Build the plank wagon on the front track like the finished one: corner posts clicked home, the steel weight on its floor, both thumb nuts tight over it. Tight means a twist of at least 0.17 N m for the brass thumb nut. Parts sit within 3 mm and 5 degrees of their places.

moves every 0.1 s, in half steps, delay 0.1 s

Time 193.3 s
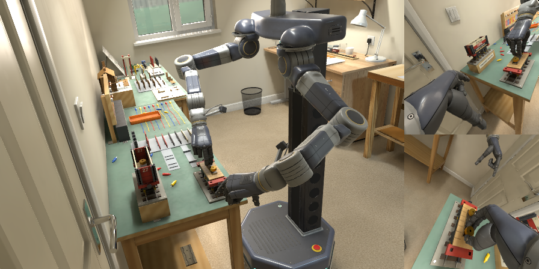C526 R487656513500600500509500400016t515530624i524562626m506561625r490543556l478541551e471586614 L508645436485592536594525477072t515512623i515394623m506457575r490460566l479461560e595608461

hold
hold
hold
hold
hold
hold
Rt500512497
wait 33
Rt499512496
hold
hold
hold
hold
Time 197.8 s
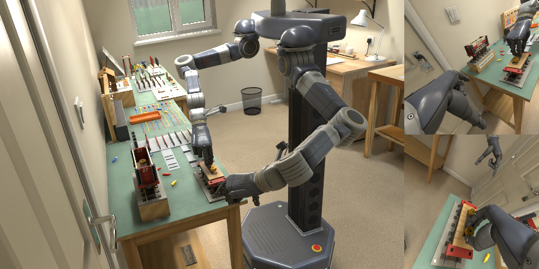C526 R487656513500600500509500400016t514530624i523562626m506561625r490543556l478541551e471586614 L508645436485592536594525477072t515512623i515394623m506457575r490460566l479461560e595608461

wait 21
L501498504t500499500i500502501
L498498514502498499500t500491502i500515502
L493498529507494498500t500489501i500518502
L490498547512490495500t500485501
L485498562516486494500t500488500i500510500
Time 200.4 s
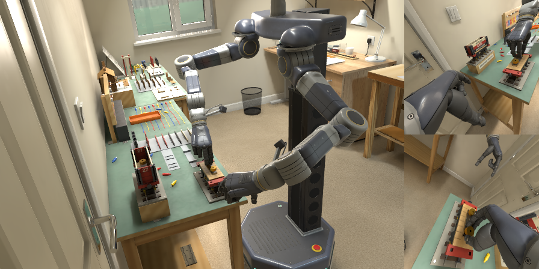C526 R487656513500600500509500400016t514530624i523562626m506561625r490543556l478541551e471586614 L507645439485591538595524480058t515505624i515407626m506457575r490460566l479461560e596609462

L483498572519484493500t500489500i500511500e519520520
L481498578521484492500t500488500i500511500e517518520
L480498580521484492500t500488500i500511500e514522523
L480498580521484492500t500490500i500505500e512524524
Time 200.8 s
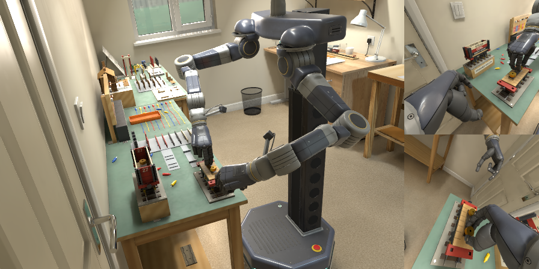C526 R487656513500600500509500400016t514530624i523562626m506561625r490543556l478541551e471586614 L503644454485586549598521494037t515491625i515421626m506457575r490460566l479461560e600614467

L481498578521484492500t500491500i500506500e512522524
L481500578519484493500t500500499i500505499e510520524
L480500580519484493500t501491498i501515497m500500498r500500498l500500498e510520524
L482498580521484492500t500497500i500502500m501500500r499500500l500501500e508520523
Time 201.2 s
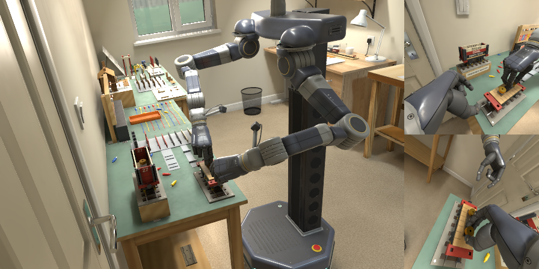C526 R487656513500600500509500400016t514530624i523562625m506561625r490543556l478541551e471586614 L499644471483579560599514509022t515480624i515428626m506457575r490460566l479461560e603619473

L483498578521484492500t501491499i501507499m500500499r500500499l500500499e506518523
L482500574519484491500t499501501i499494501m500500501r500500501l500500501e504518522
L485506564517486493500t499501501e503518520
L488512555514488496500i499495501e501516519
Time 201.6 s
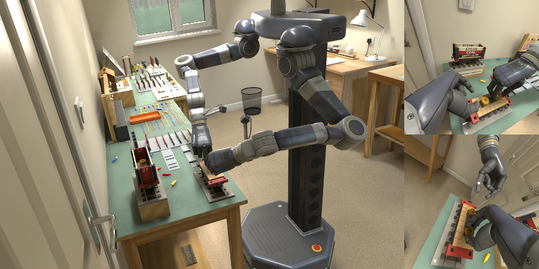C526 R487656513500600500509500400016t514530624i523562625m506561625r490543556l478541551e471586614 L494644488480570569597505522013t516474624i516435625m506457574r490460565l478461559e604623478

Rt501512497 L492522539509492497500t500501500
L496530526507496498500
L498530514
L501522504
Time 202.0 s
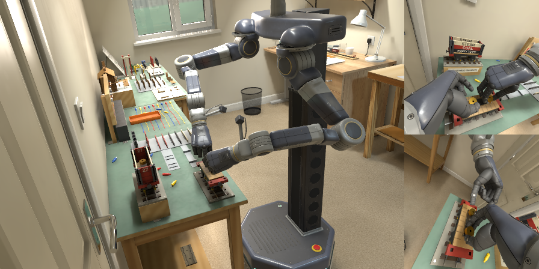C526 R487656513500600500509500400016t514530624i523562625m506561625r490543556l478541551e471586614 L492649497478564573596500529018t515476624i515430626m506457574r490460566l478461560e605627483

L502512501
hold
hold
hold
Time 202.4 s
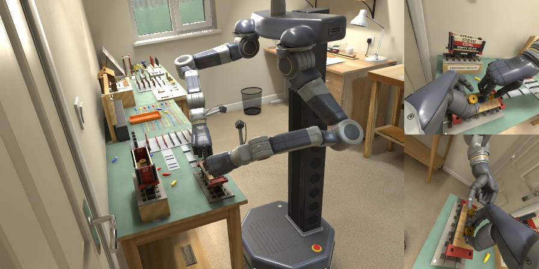C526 R487656513500600500509500400016t514530624i523562625m506561625r490543556l478541551e471586614 L492652497478564573596500529018t515476624i515430626m506457574r490460566l478461560e605628484

hold
hold
L501498504
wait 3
L501508502500498500500
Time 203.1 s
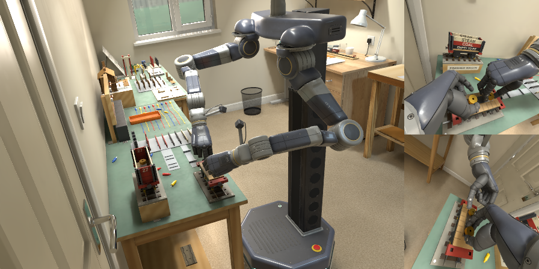C526 R487656513500600500509500400016t514530624i523562625m506561625r490543556l478541551e471586614 L492652498478564573596500529018t515476624i515430626m506457574r490460566l478461560e605628484

L502518501
L502522501
L501522502
L501520502
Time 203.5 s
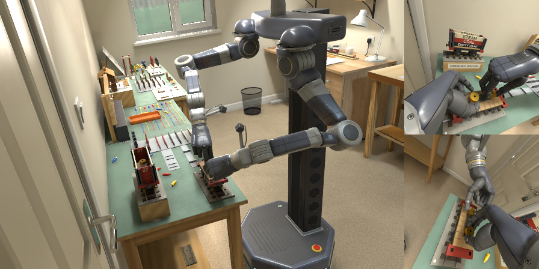C526 R487656513500600500509500400016t514530624i523562625m506561625r490543556l478541551e471586614 L492656498477564573596500530018t515476624i515430626m506457574r490460566l478461560e605629486

L501516502
L501508502
L501502502
hold
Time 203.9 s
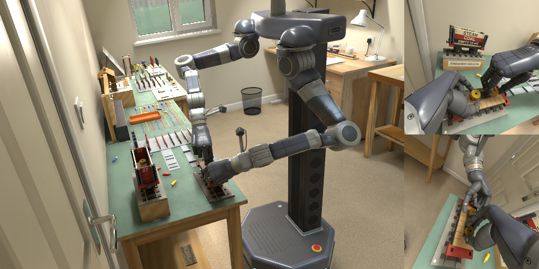C526 R487656513500600500509500400016t514530624i523562625m506561625r490543556l478541551e471586614 L492659498477564573595500530018t515476624i515430626m506457574r490460566l478461560e604630487

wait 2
L501504502
L501510502
L501514502
L501518502t498500500
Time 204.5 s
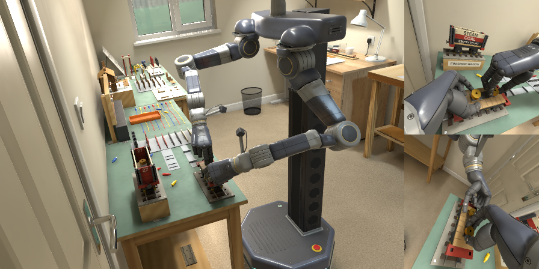C526 R487656513500600500509500400016t514530624i523561625m506561625r490543556l478541551e471586614 L492659497476564573595501530018t517477624i516431625m506457574r490460566l478461560e604630487

L501520502499500498500t497499500
Lt496499500i498499500
L503522505t495499500
Lt494499500
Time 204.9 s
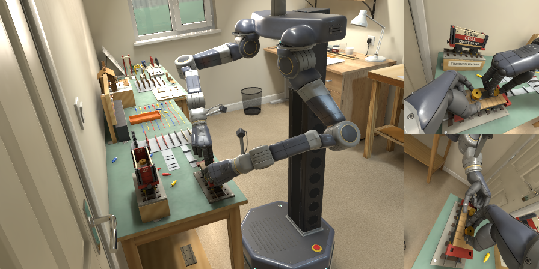C526 R487656513499600500509500400016t514530624i523561625m506561625r490543556l478541551e471586614 L492660497476563574595501530017t518477624i517431625m506457574r490460566l478461560e604631488

Lt493499500i497498500
Lt496495499i498503499
Lt497489498i499509498m500500497r500500498l501500498
Lt498483496i501515496r500500497
Rt501513497i499493498m501493497 L503522503t498481495i501519495m500500497l501499497
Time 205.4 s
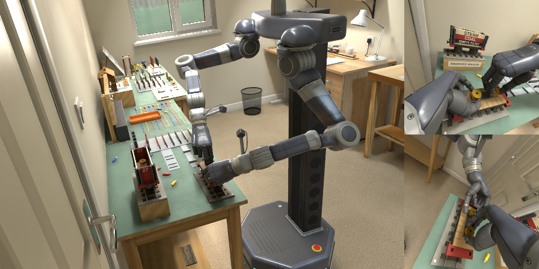C526 R487656513500600500509500400016t514530624i524561625m506561625r490543556l478541551e471586614 L491660497475563574595502530012t519472624i517433624m506457573r490460565l479461559e604631488

Rt501514497i499492498 L503522503t497488496i500511497m500500497r500500497
R502500501500504500500t501514496m500493497 Lt496492498i499506499m500500497r500500497l501500498
R502500501500526500500e503518505 L503522503t496495499i498502500m500500497l500500498
R501500502500552500500e510546507 L503524503t496497500i498500501m500500497r500500497l500500498
